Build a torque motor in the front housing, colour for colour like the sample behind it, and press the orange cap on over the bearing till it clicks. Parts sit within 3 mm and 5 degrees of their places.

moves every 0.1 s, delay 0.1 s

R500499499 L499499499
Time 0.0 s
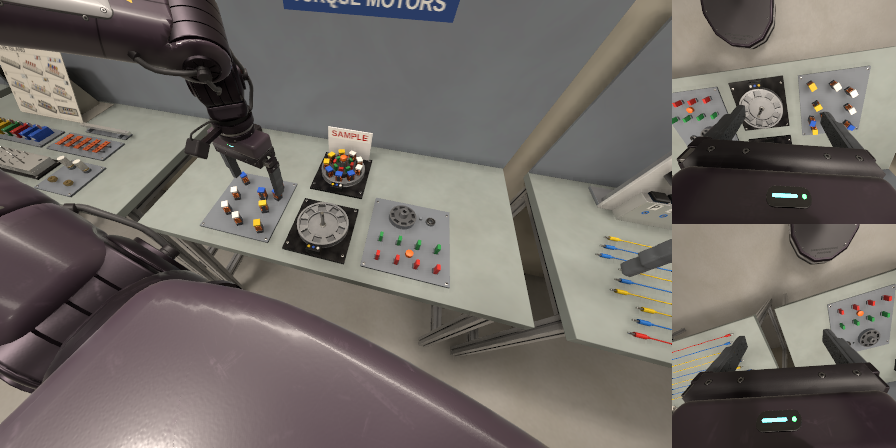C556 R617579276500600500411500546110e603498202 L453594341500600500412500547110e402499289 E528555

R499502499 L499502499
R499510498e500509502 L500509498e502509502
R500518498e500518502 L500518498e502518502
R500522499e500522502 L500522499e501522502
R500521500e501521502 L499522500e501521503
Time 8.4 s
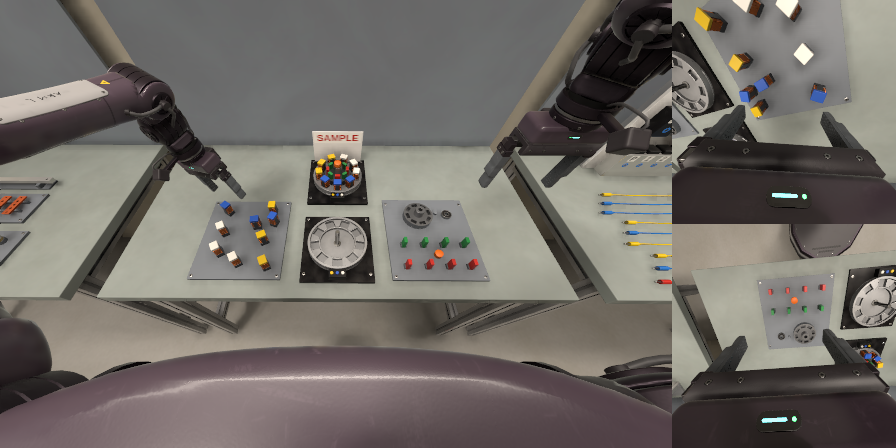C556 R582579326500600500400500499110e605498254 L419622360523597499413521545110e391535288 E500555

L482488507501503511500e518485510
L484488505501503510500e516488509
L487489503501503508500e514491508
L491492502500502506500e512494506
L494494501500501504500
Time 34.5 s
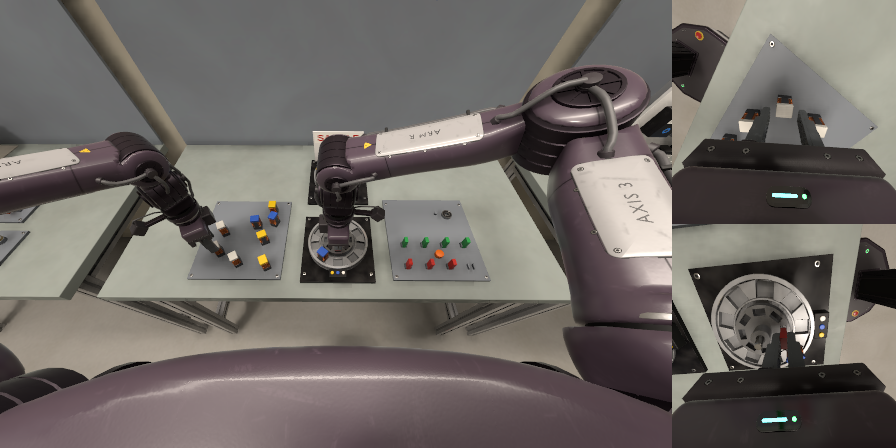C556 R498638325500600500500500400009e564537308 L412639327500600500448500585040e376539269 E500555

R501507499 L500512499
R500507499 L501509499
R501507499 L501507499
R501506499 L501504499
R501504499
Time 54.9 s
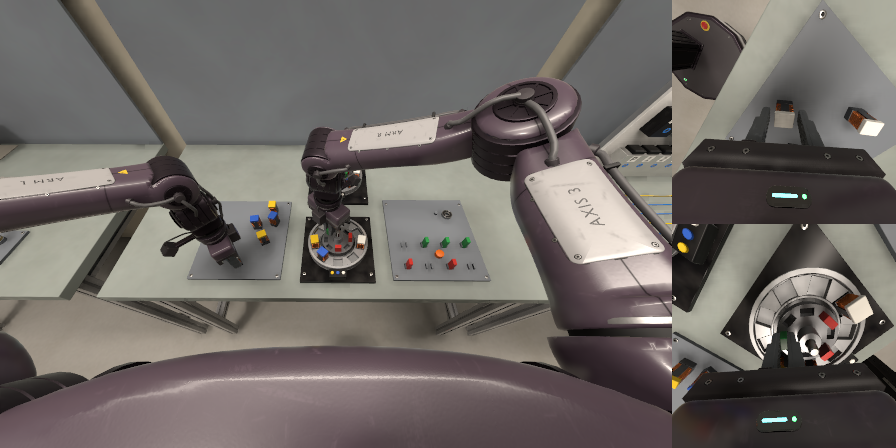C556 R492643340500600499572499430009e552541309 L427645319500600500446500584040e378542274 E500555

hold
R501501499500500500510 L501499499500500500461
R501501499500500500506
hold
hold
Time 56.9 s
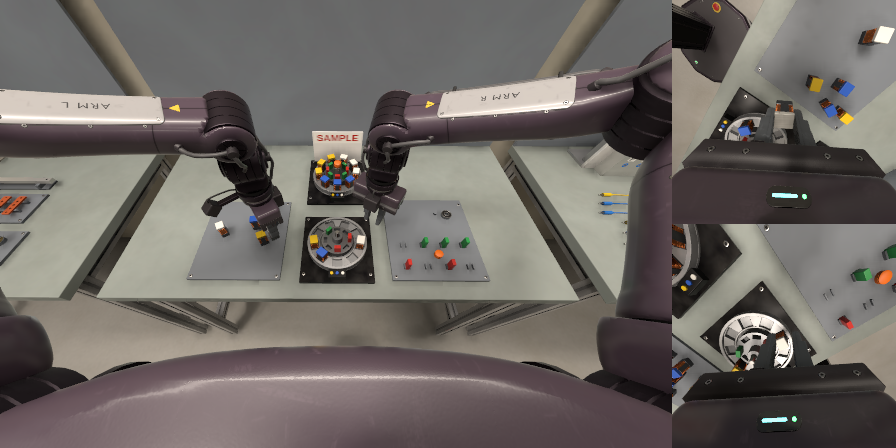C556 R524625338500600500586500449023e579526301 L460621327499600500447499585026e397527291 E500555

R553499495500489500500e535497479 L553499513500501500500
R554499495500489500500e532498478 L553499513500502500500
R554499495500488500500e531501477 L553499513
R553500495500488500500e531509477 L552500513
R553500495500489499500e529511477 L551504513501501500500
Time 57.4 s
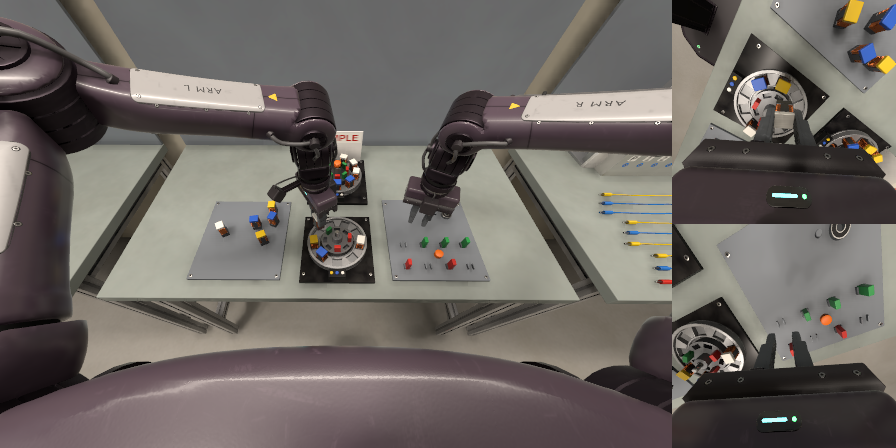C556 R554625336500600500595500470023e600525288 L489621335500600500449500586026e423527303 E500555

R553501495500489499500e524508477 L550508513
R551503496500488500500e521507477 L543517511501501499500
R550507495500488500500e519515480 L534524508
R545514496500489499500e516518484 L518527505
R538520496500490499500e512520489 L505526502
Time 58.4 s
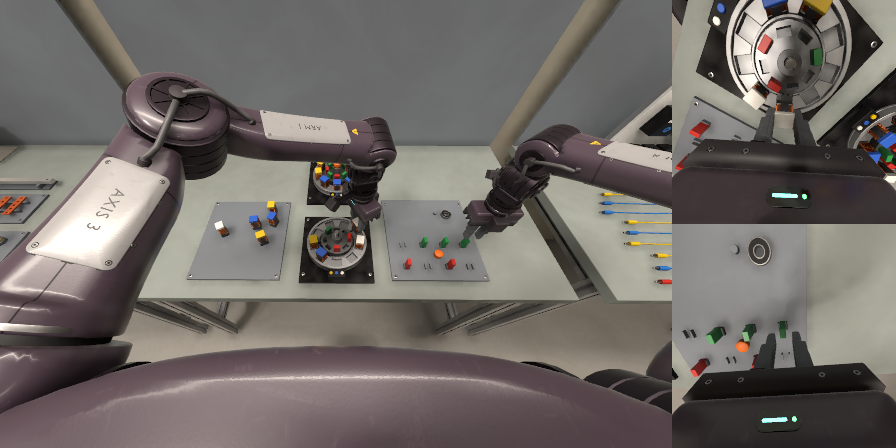C556 R593640334500600499600500500023e618540271 L513638342500600501450500587026e452539307 E500555

R499500499
hold
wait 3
R497498499 L497499498
R496498499 L496499498
hold
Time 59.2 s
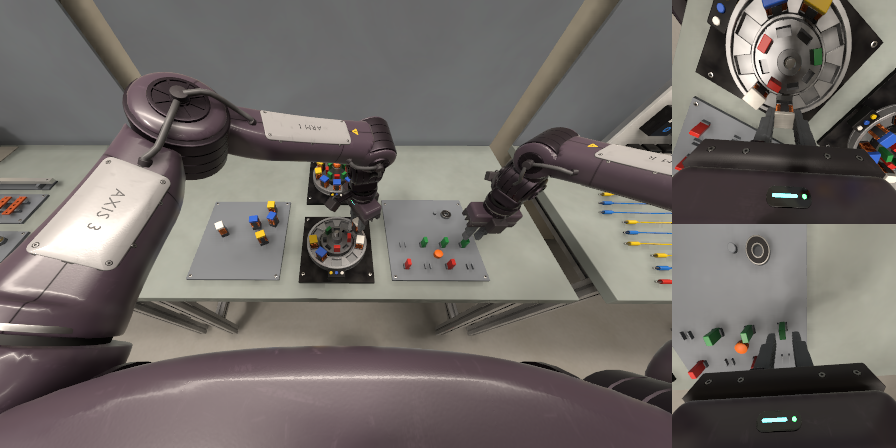C556 R592640334501600499600499500023e618541271 L512638342500600500450500587026e452539308 E500555

hold
hold
R500502498 L499500498
R500505498 L499503498
R500508499 L499505498
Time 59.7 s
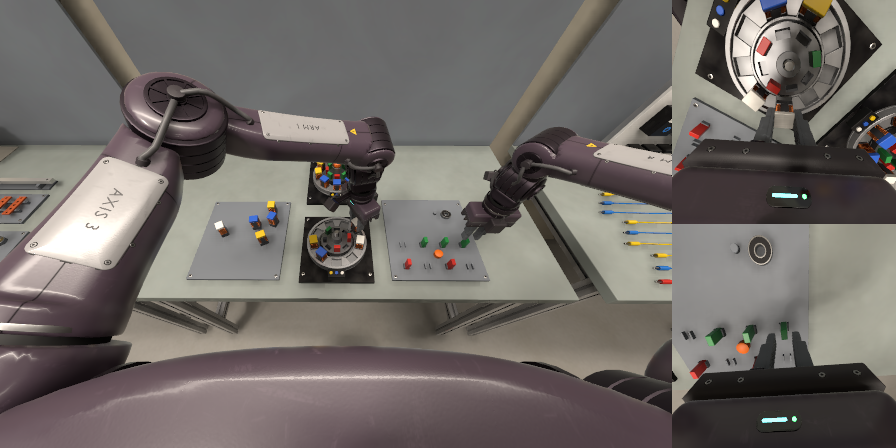C556 R592641334501600499600499500023e618541271 L512638342500600500450500587026e451540308 E500555

R499510499 L499506499
R499510499 L499507499
R499509499 L499507499
R499506499e500509502 L498506499
R499503498 L498504498
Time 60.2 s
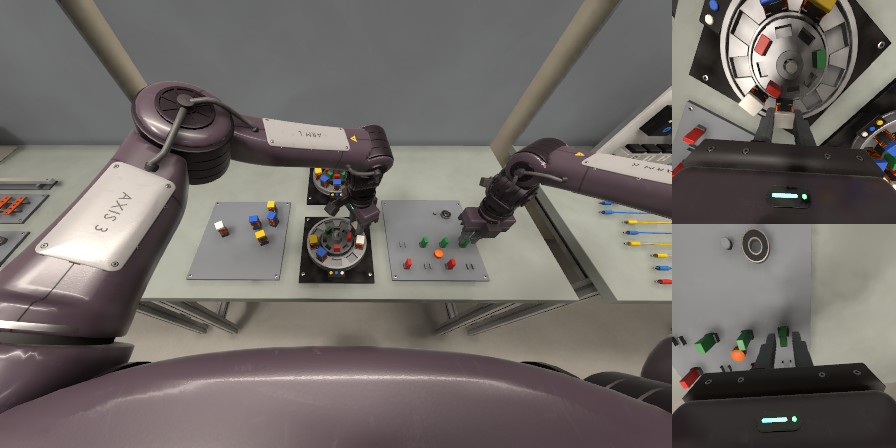C556 R592646334501600499600499500023e617543273 L512642342500600500450500587026e452542308 E500555

L499502498
hold
R499499499
R499499499500500500477 L499500499500500500510
L499500499500500500507
hold
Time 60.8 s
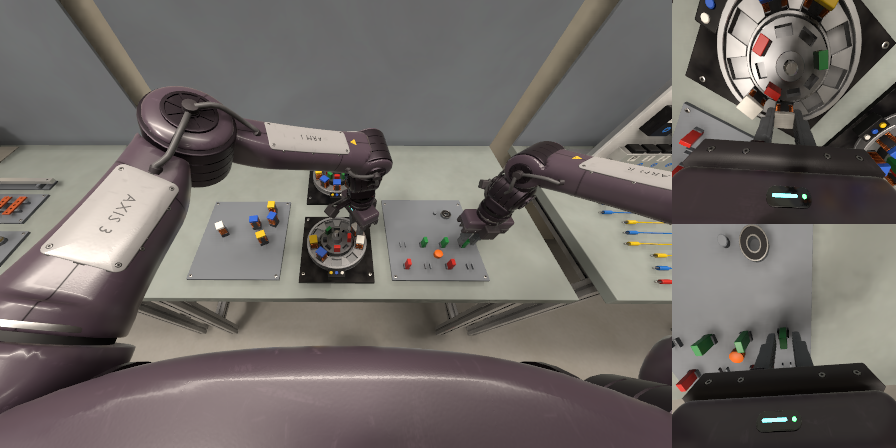C556 R592647334500600499600499500023e618545272 L512644342500600500450500587026e452543308 E500555

hold
hold
hold
R499498499 L499498499
R498493499 L499492499
R497485499 L498485498
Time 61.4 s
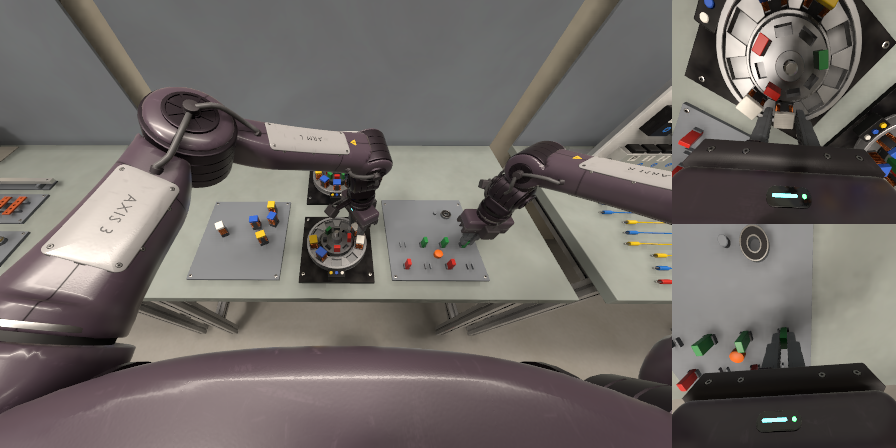C556 R592647334500600499600500500009e618545272 L512644342500600500450500587033e452543308 E500555

R493476499501501500500 L496478499
R487471498500503500500 L492474500500501500500
R475469497500507500500 L477480506500504500500
R463471497500511500500 L460489512500508500500
R454478497499512500500 L452496514500509500500e471489499
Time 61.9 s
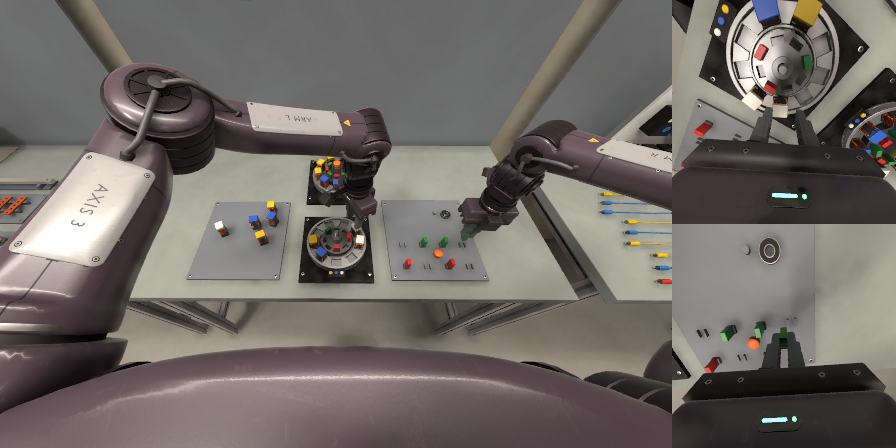C556 R584633333500600501600500492009e617541272 L505633344500600501454499589033e442536308 E500555

R450486496499512500500e483487523 L451498515500509500500
R450493495500513500500e479484525 L452498515500509500500
R451496495500513500500 L453498514500509500500
R450498495500512500500 L453499513500510500500
R449500495500512500500e471492528 L453500514500510500500
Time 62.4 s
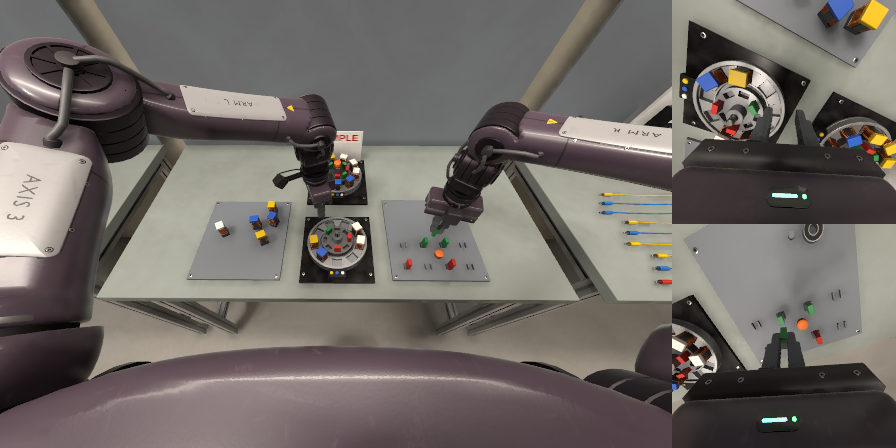C556 R561628332500600500596499471009e610535282 L482632352500600501468500595033e430531306 E500555

R449500495500512500500e467490528 L453500514500509500500
R449499496500513500500e467496526 L453500514500508501500e481505497
R449499496500513500500e466501525 L455502514500508501500e481513498
R449500496500512500500e462497523 L459505512500508500500e483514498
R449500496501512500500e458494521 L466507509500507500500e490510499
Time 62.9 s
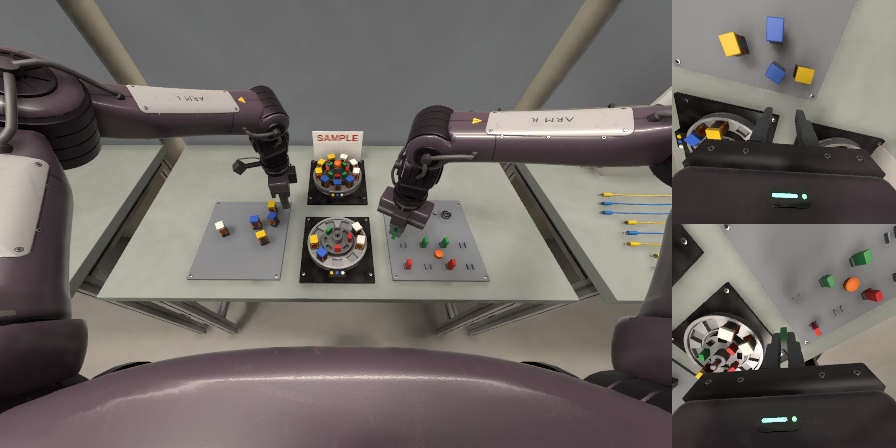C556 R533628329501600499586499449009e593533296 L457633360500600500485500599033e417533303 E500555

R450501496501513500500e458498519 L475507507501505500500e495510500
R453503495500512501500 L486507503e498513502
R459507496500510501500 L494505501e500511502
R474513497500507500500 L499503500
R488518498
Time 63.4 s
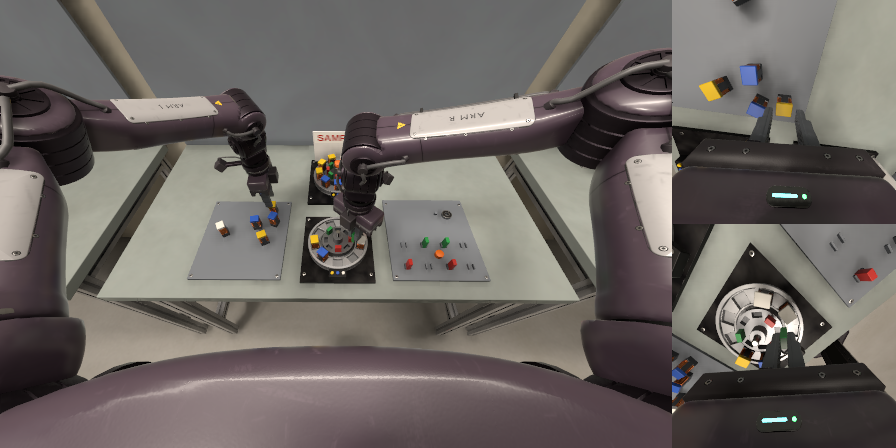C556 R507630327501600499573499431009e572533305 L446637364500600501493499600033e413538302 E500555

R497515499
R501510499 L502498498
hold
hold
hold
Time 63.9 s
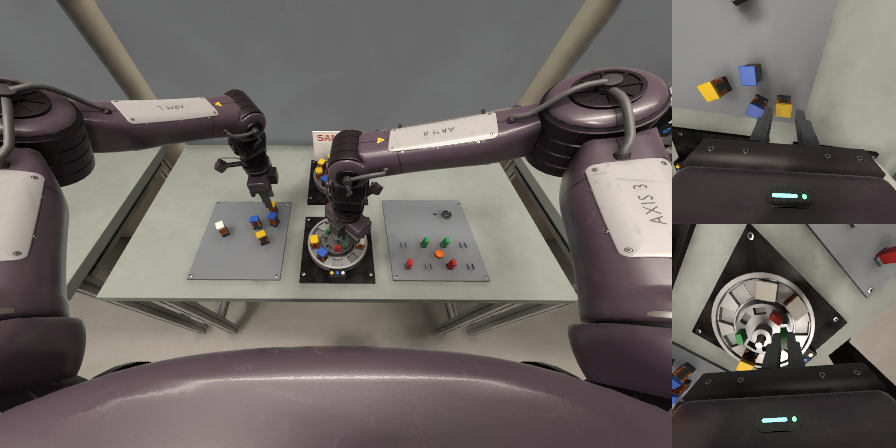C556 R504637327501600499571499430009e568537307 L446637364500600501493499600033e412538302 E500555

hold
hold
R503500499 L502499498
hold
L502499499
hold
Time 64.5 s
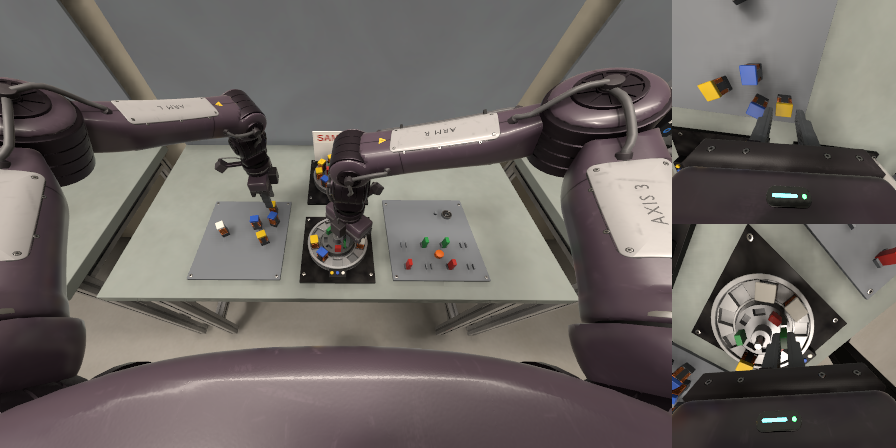C556 R504637327501600499571499430009e568537307 L446637364500600501493499600033e413538302 E500555

hold
R501501499501499500500 L500502498500502500500
R501502499 L500506498500503500500
R500504499 L500510498500503500500
R500505499 L501512499
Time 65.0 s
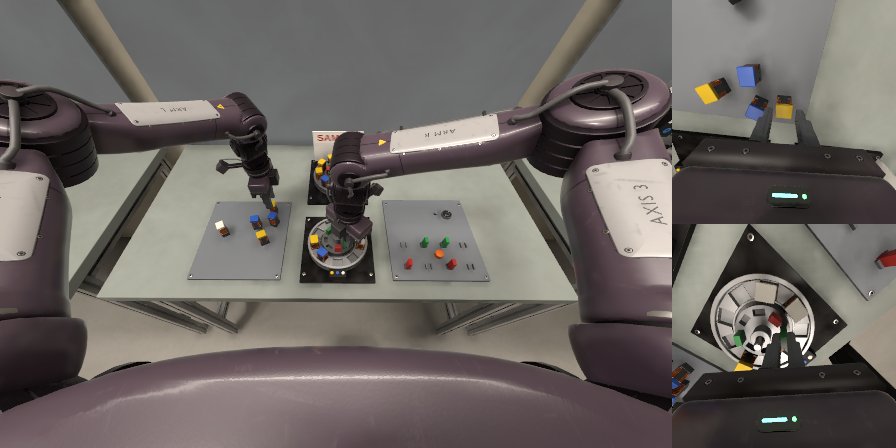C556 R504638327501600500572500430009e568538307 L446640364500600501496499600033e413539303 E500555

R501507499 L501512499
R501508499 L500510498
R501507499 L500507498
R501506498 L500504499
L501501499
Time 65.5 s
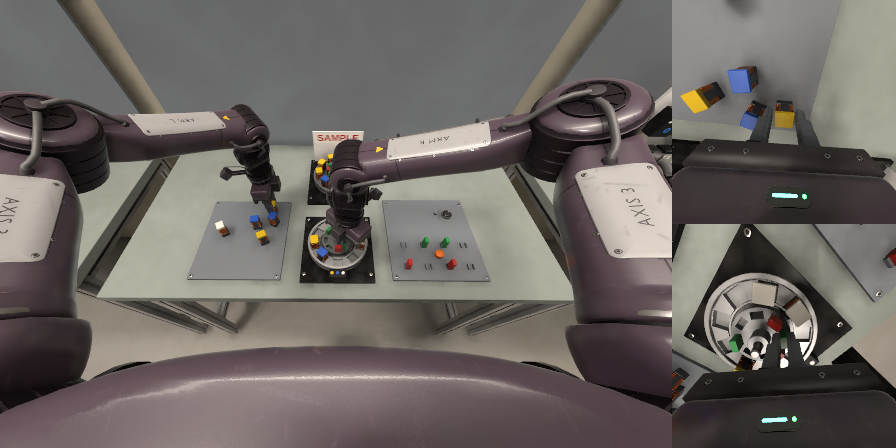C556 R504642327501600500572500430009e568540308 L446645364500600501497500600033e414542303 E500555

R500501499
hold
R501501499500499500510 L500499499500500500468
R501501499500499500506 L500500499
hold
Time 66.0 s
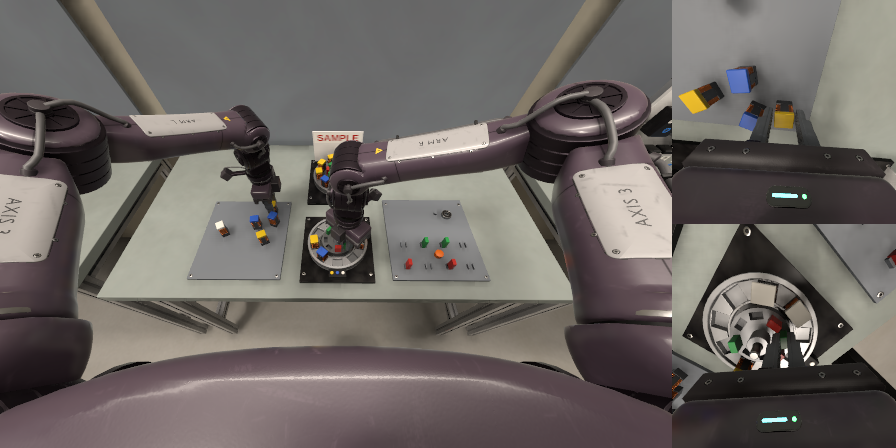C556 R504643327501600500572500431009e568541308 L446645364500600501497499600033e414542304 E500555

hold
hold
hold
R500498498 L501497498
R500492499 L501491498
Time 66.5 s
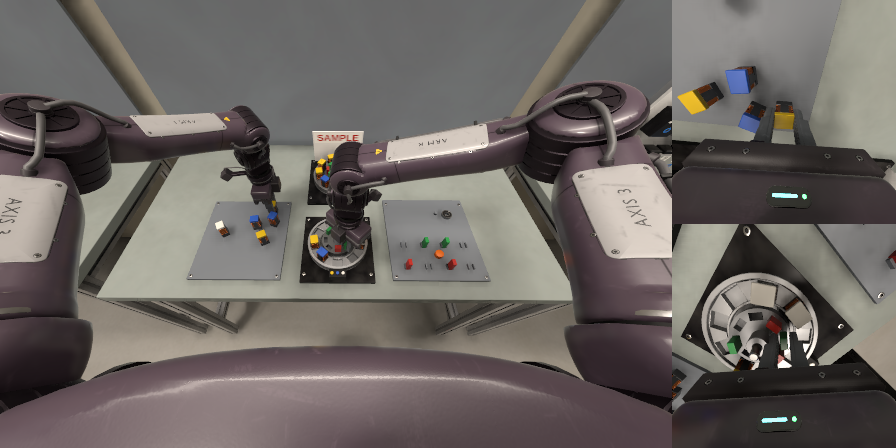C556 R504643327501600500572499431015e567541308 L446645364500600500497500600026e414542303 E500555

R501485499 L501483499
R503476498 L500473499
R508472496500498500500 L502465497500501501500
R520479494500491501500e519484492 L514465491500505501500
R532490491499484501508 L527471483500510500500
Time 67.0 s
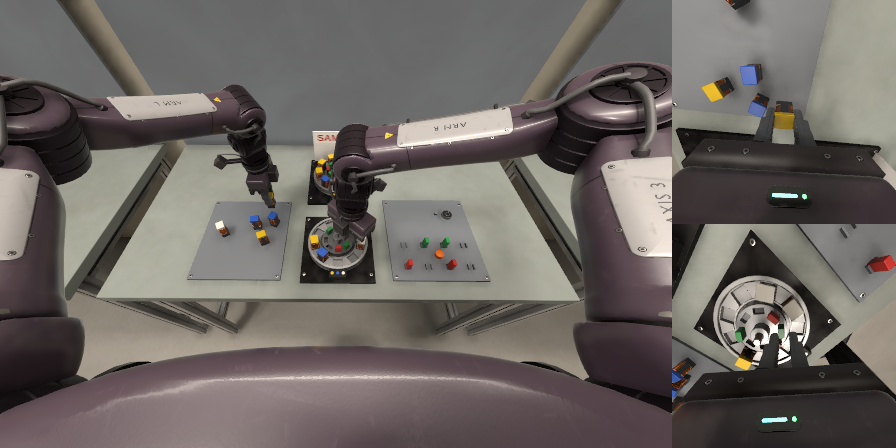C556 R507633326501600500574500433015e571536306 L447633363500600501498499600026e413537302 E500555

R538496489499482500500 L538482477500515500500e511486501
R539498489500482500500 L544491474500518500500
R538499489500481500500 L546498472499519500500
R537500489500481500500 L546502473500519500500
R537502489500482500500 L542508474500518500500
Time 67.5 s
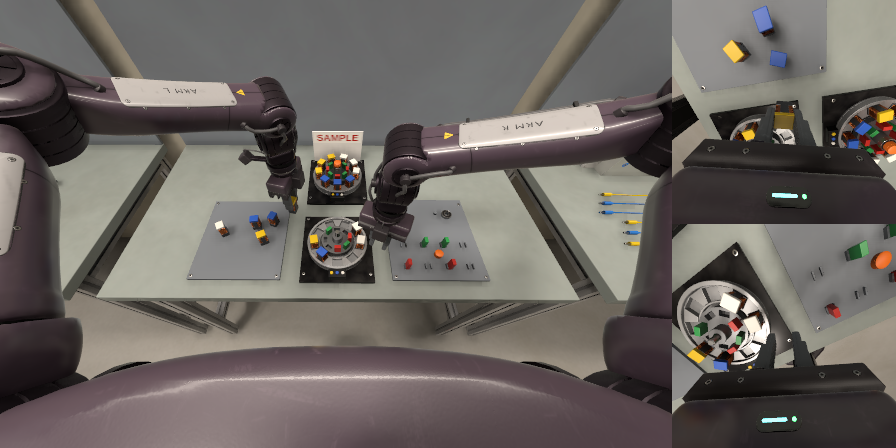C556 R528631321500600500594500466023e591530297 L471627349500600501532499595026e419530303 E500555

R536503489500482500500e526497481 L537513477500516500500
R534506490500482499500 L526517483500512500500
R530509492500484499500 L516519489500508499500
R522513493500488500500 L506516495
R515514495500491500500e510511494 L501511497500501500500
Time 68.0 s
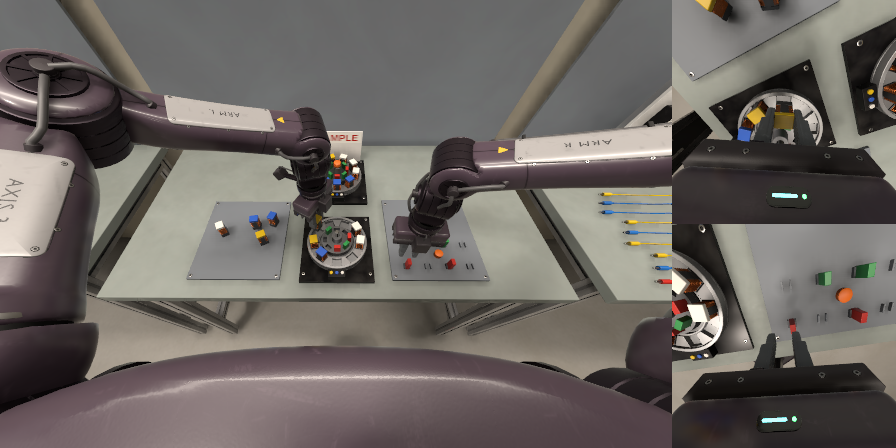C556 R544635317500600500600500494023e602530289 L483635342500600500550500587026e425533306 E500555

R508512496e505514499
R503509498e501512502 L499500499
Re500507502
R499501499
hold
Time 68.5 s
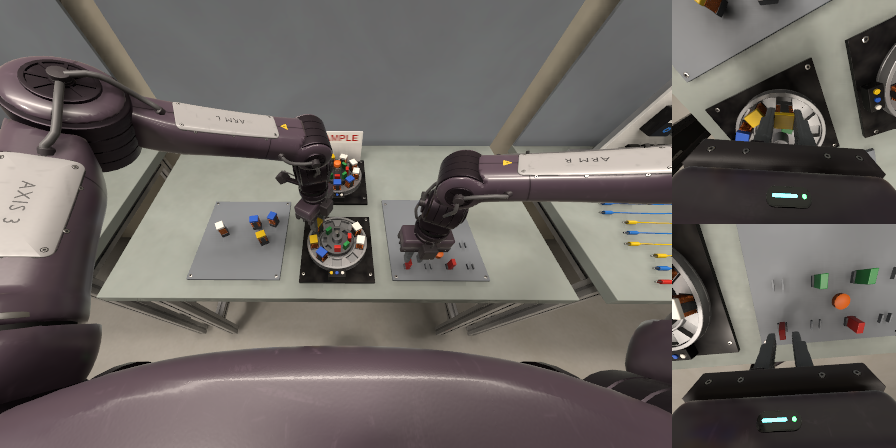C556 R548640316500600500600500500023e606536286 L484638342500600501550500586026e426535306 E500555

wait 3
R498498499 L498499499
hold
R498499499
hold
hold
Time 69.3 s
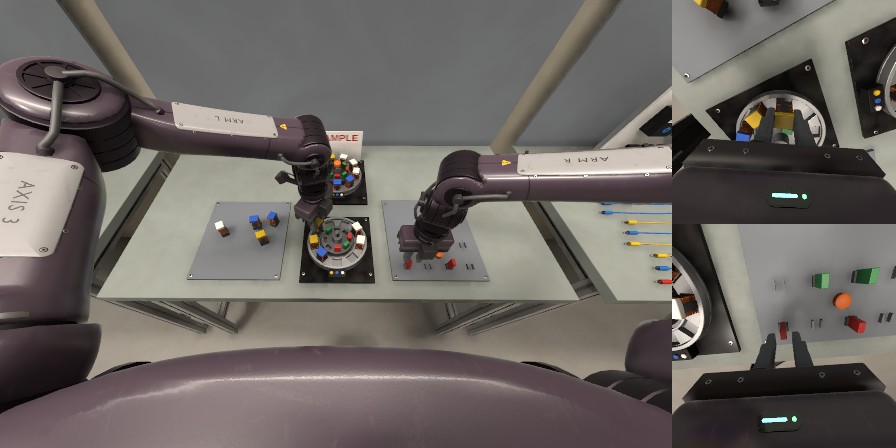C556 R548640316500600500600500500023e606536287 L483638342500600500550500587026e426535306 E500555

hold
R499502499 L499501499
R499505499 L498503499
R499508499 L498505499
R499510499e498510504 L499506499
R500510498e499513503 L499507499
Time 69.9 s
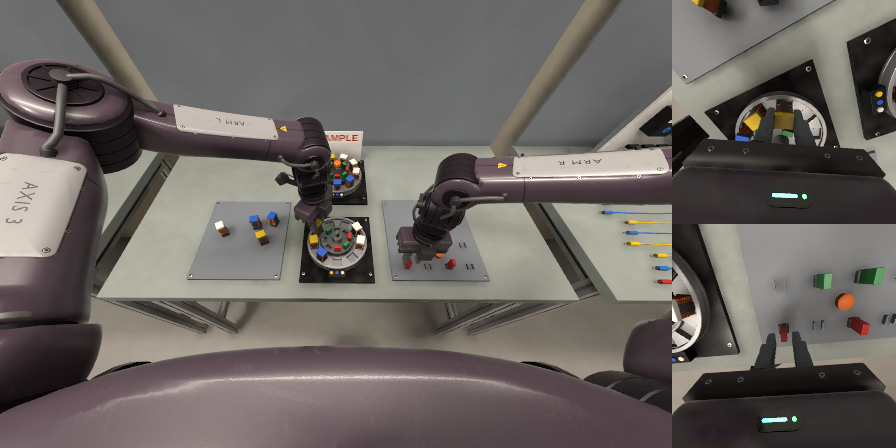C556 R547642316500600500600500499023e605537287 L483639342500600501550500586026e426536307 E500555

R500509499e500512502 L499507499
R500506499 L499506498
R499504499 L499505498
hold
L499500499
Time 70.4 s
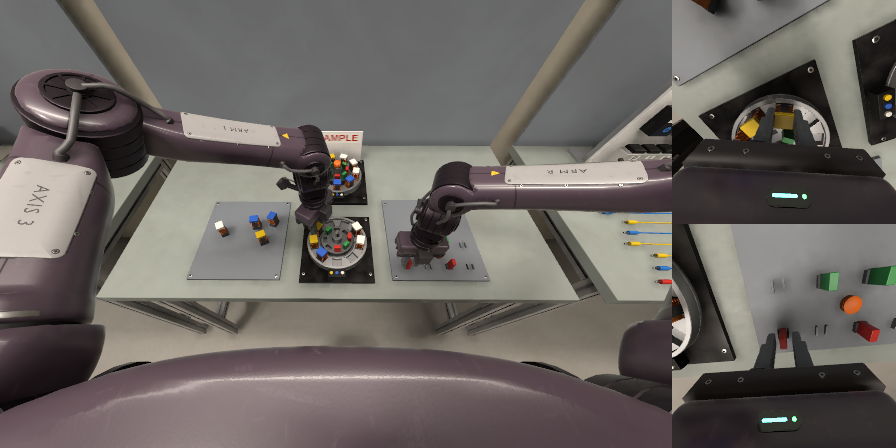C556 R548647316500600500600500499023e605542288 L483643342500600501550500586026e427538307 E500555

hold
R499499499500499500477 L499500499500500500510
L499500499500500500507
hold
hold
hold
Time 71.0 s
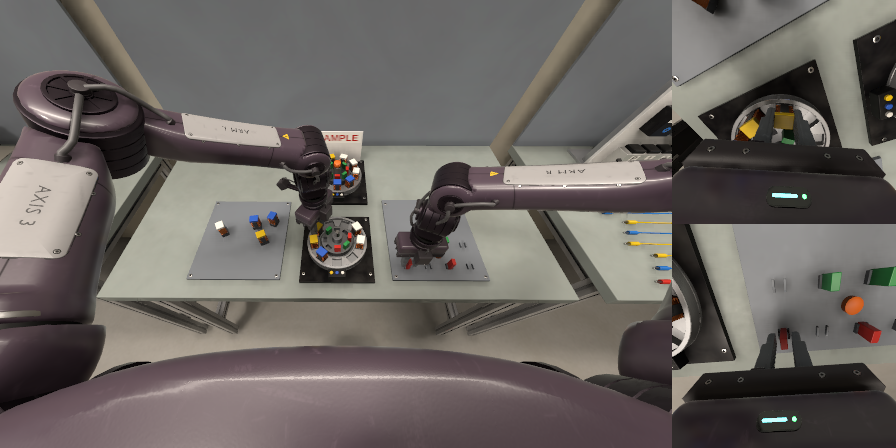C556 R547647316500600500600500500014e605542288 L483643342500600500550500586026e427538307 E500555

hold
R499496499 L499496499e503496500
R499489499 L499490499
R497480499 L499482499
R494471500 L497474499
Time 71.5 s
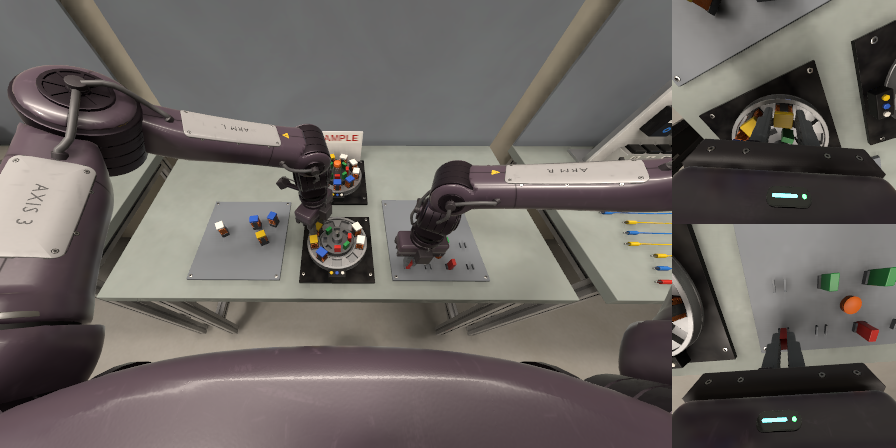C556 R547645316500600500600500500009e606541288 L483642342500600500550500586033e427537307 E500555

R487465502 L486475502500498500507
R477461506 L468484508500496500500
R466464510e473480518 L455493512500494500500
R457473512e461475523 L451498514500494500500
R452482513e456480524 L453501513500494500500
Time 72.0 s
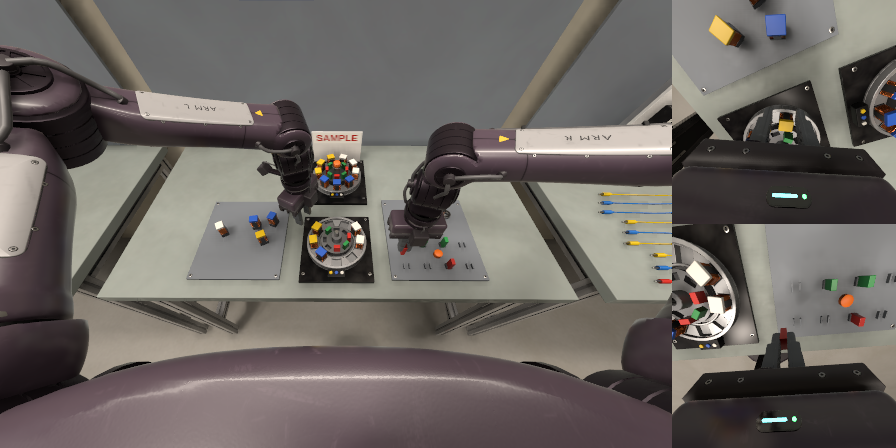C556 R538627319500600500600500500009e600532291 L471632346500600501545500589034e417532304 E500555

R451490514e455491524 L457502513500494500500
R451495513e454500523 L463504510500495500500
R451499513e452502520 L472507507500496500500
R451502514 L482509504500497500500
R450504514 L492508502
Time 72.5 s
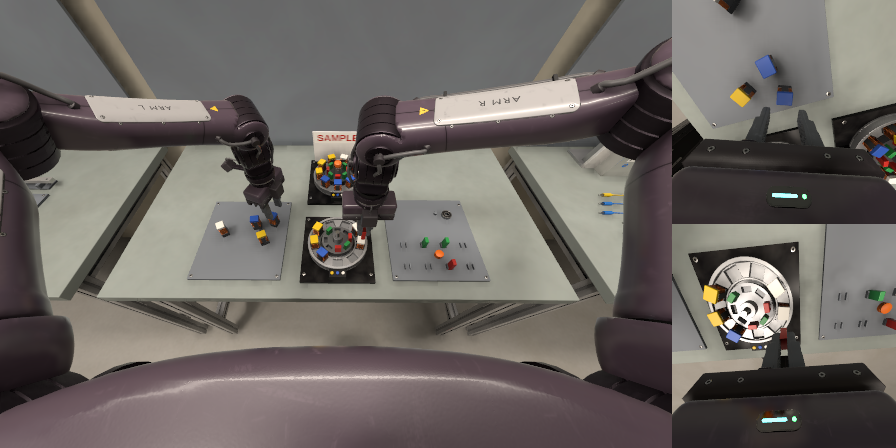C556 R511622327501600499600499500009e576527302 L450635352500600500536500593040e408533299 E500555

R455509513 L497505500
R463517510
R476523506
R491526502
R501523500
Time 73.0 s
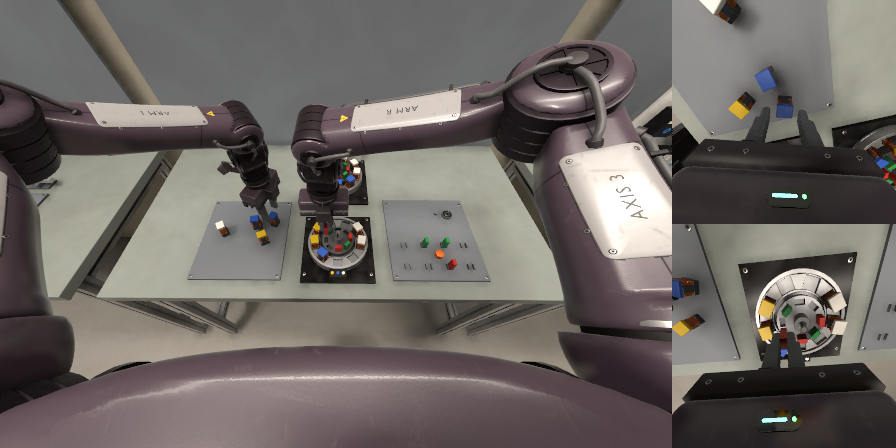C556 R489630333501600499600499500009e554533308 L448637353500600500535500594040e407534299 E500555

R503515499
R502507499
hold
hold
hold
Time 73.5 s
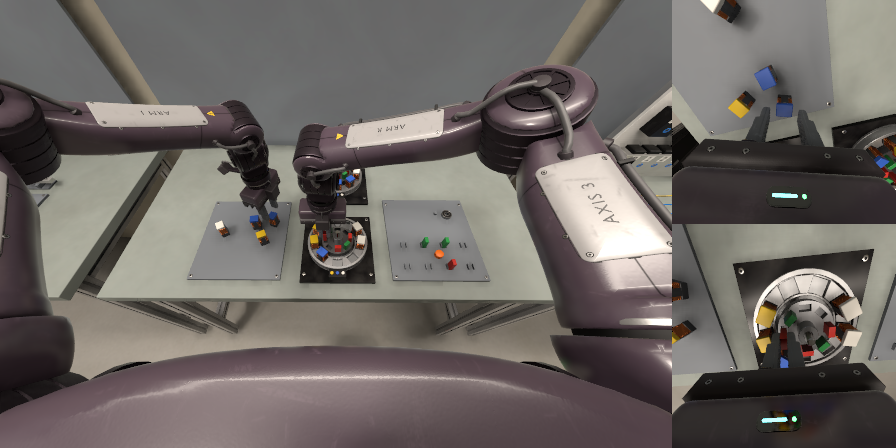C556 R489637333500600500600500500009e552538308 L448637353500600500535500594040e407534299 E500555

hold
hold
hold
R503499498 L502499498
L503499498
hold
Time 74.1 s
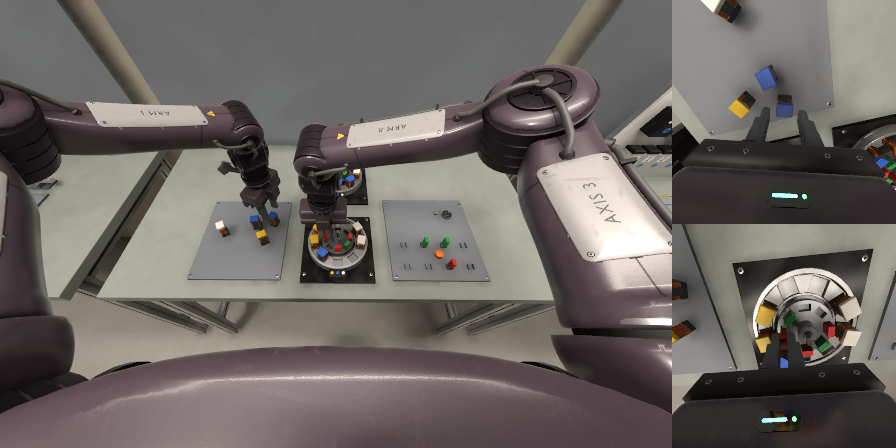C556 R489637333500600500600500500009e553537309 L449637353500600500535500594040e407534299 E500555

hold
R501500499
hold
R501501499500499500500 L500502499
R501502499500498500500 L500505500
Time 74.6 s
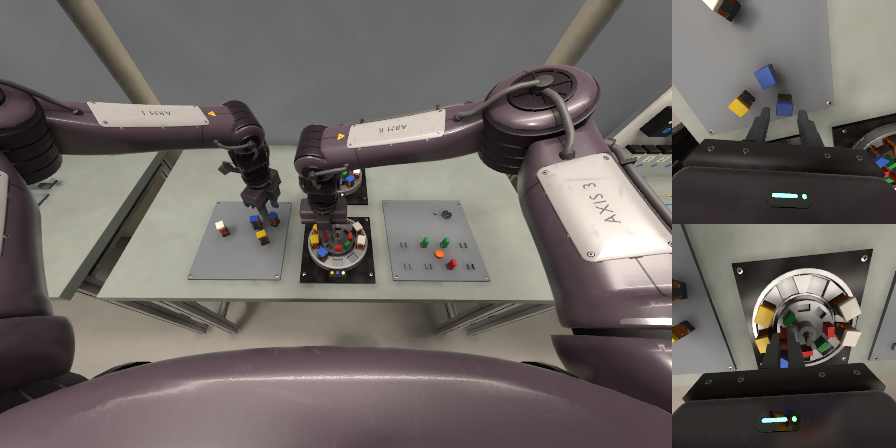C556 R489638333500600500600500501009e553538309 L449637353500600500535500594040e407534299 E500555

R501504499 L501508500
R501505499 L501511499
R501506499 L501512499
R501507499 L500511499e501514503
R501507499 L501508498
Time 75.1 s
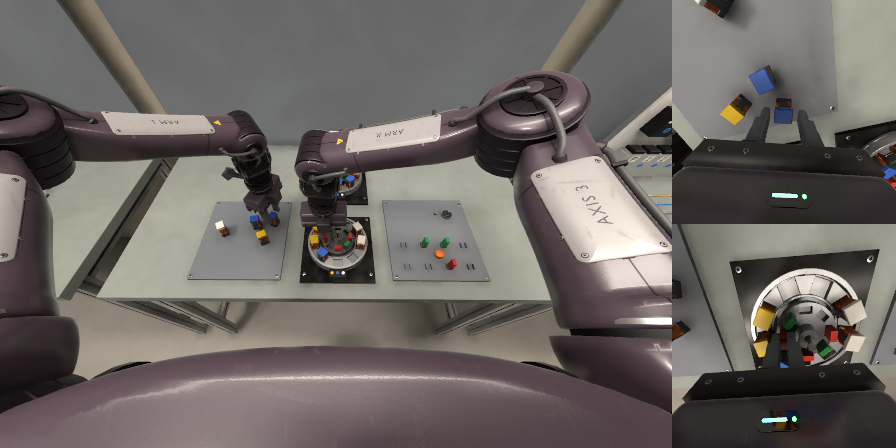C556 R489641333500600499600500502009e552539309 L448643353500600500535500594040e408537300 E500555

R501507499 L501505498
R501504499 L501502499
hold
hold
R501501499500500500510 L501499499500500500461
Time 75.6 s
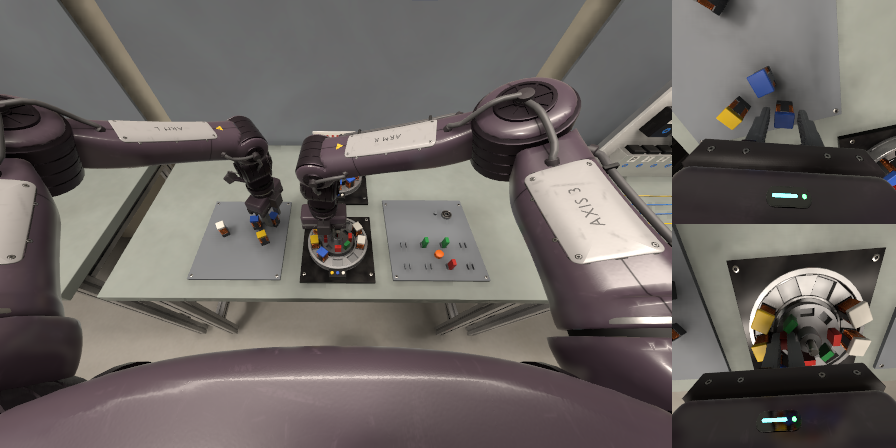C556 R489643334500600499600500502009e552541309 L448646353500600500535500594040e408540301 E500555

R501501499500500500506
hold
hold
hold
hold
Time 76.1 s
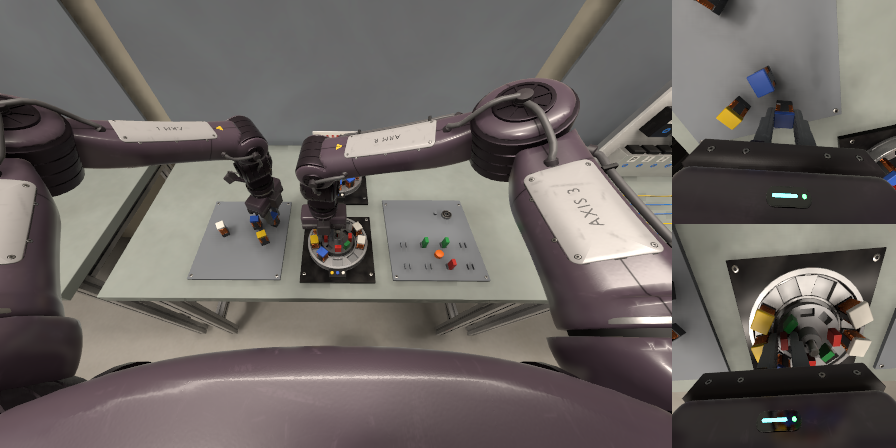C556 R489643334500600499600500502015e551541309 L448645353500600500535500594026e408540301 E500555

hold
R501493498 L501494499
R501486498 L501487499
R501477499 L504477497
R502469498e503482497 L507469495
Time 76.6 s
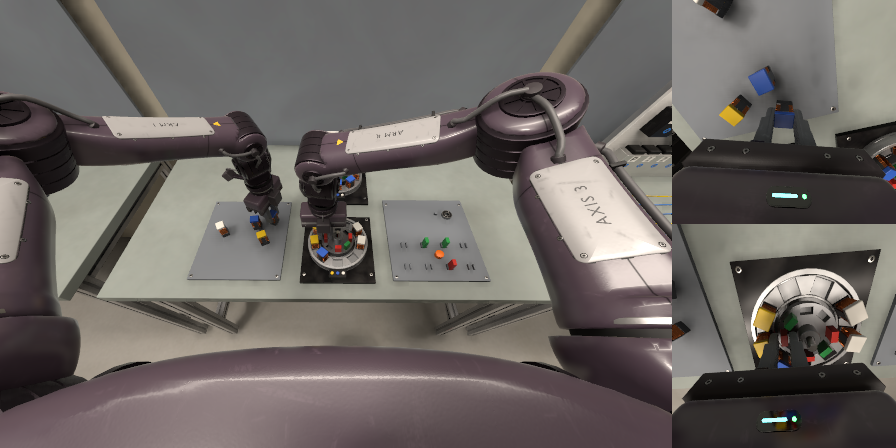C556 R489638333500600499600500502015e553538308 L449641352500600500535500594026e407538299 E500555

R514467498e512479496 L515463491500504501500
R529471498500500500508e525482495 L523462486500508501500
R542481499e537486493 L533467482500510500500
R551491499 L539475479500510500500
R554497499 L542484477500510500500
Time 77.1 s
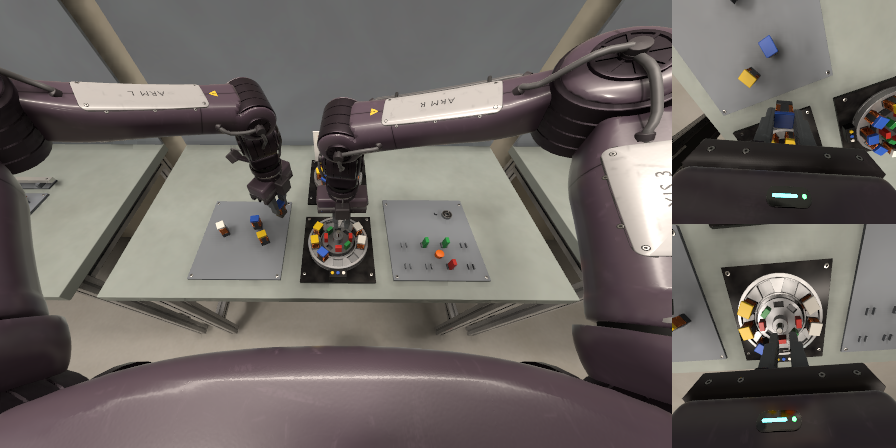C556 R503626334500600500600500502020e564529306 L460624347500600501546499589026e408530298 E500555

R553499499 L544491476500510500500e524493508
R553499499500501500500 L544496476499510500500
R554499498 L544498475500510500500
R553499498 L544500475500510500500
R553499498e532499479 L544501475500510500500
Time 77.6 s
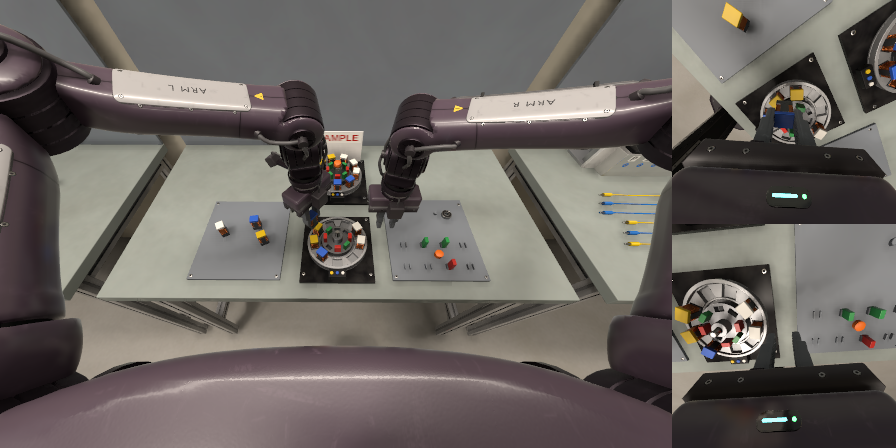C556 R532625334500600500600500501023e588528297 L484621334500600501562500578026e420526302 E500555

R553500498e529499478 L543504476500510500500
R552500499 L542509476500510500500
R552503499500501499500 L537516479500509499500
R551507499 L529524483500507499500
R546513499 L516527490500504499500e520515504
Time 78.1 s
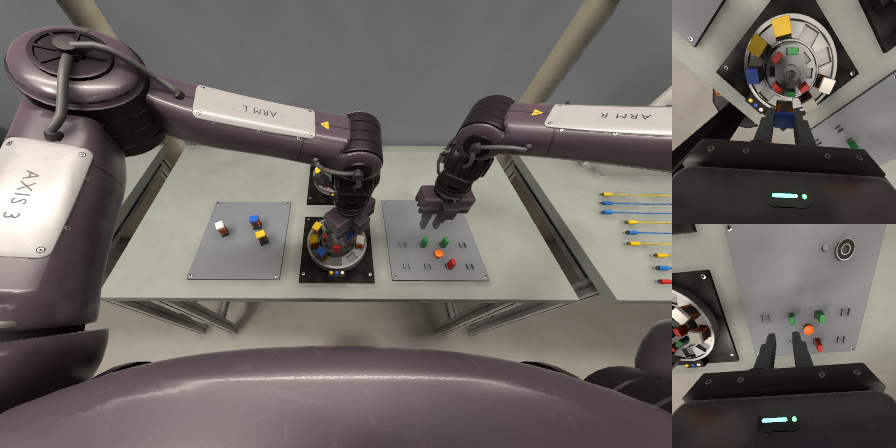C556 R561627334500600500600500501023e605529284 L506627322500600500575500566026e437529307 E500555

R540519499 L505525496e511514503
R528523498e510517493 L499518499e506510502
R516523498e505518499 L498511499
R507518499e501514503 L498505499
R502511499
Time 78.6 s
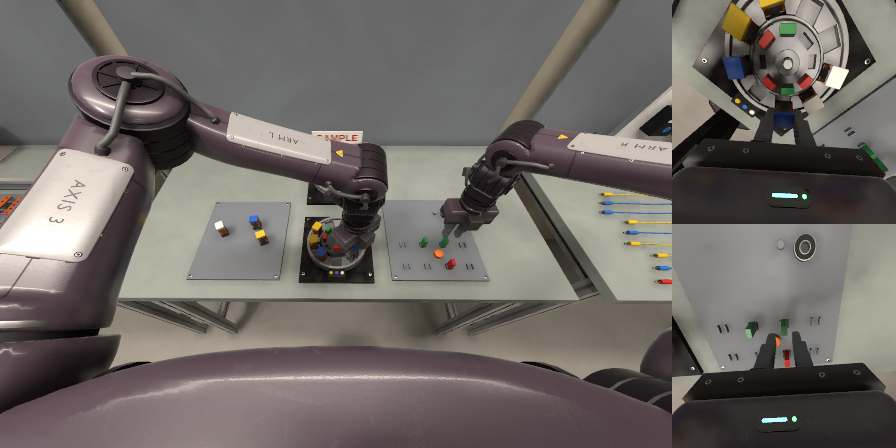C556 R577638334501600499600499501023e613536277 L509638321500600500577500564026e443535308 E500555

R500505499
hold
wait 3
R498499499
R497499499 L497499499
R497499499
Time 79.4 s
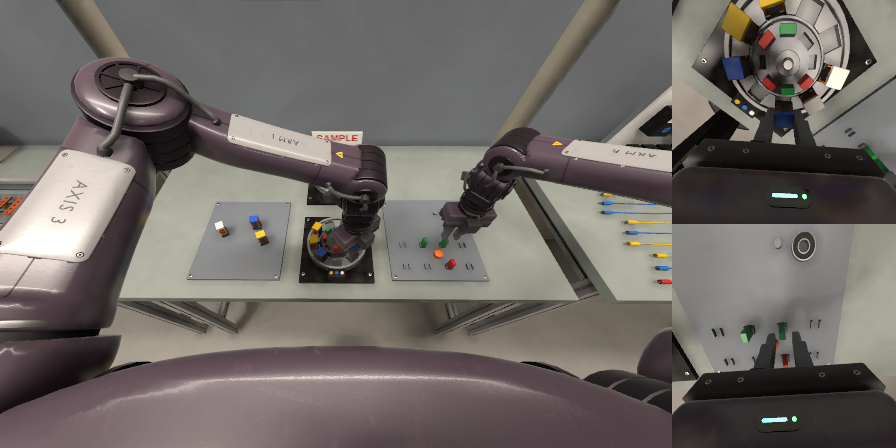C556 R578640334501600500600499500023e613539278 L509638321500600500577500564026e443536308 E500555

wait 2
R499499498
hold
R499501498 L499500498
R499504498500501500500 L498502498
R499508499 L498505499500501500500
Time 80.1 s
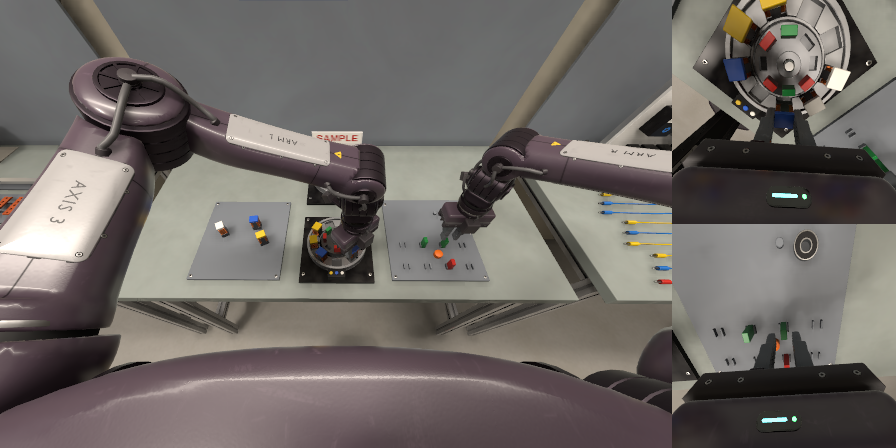C556 R577641334501600500600499500023e613539278 L508639321500600500577500564026e442536308 E500555

R499510499e499509503 L499506499
R500510499e500510502 L499507499
R500509499e500509502 L499507499
R499506499 L499506499
R499503498 L499505498
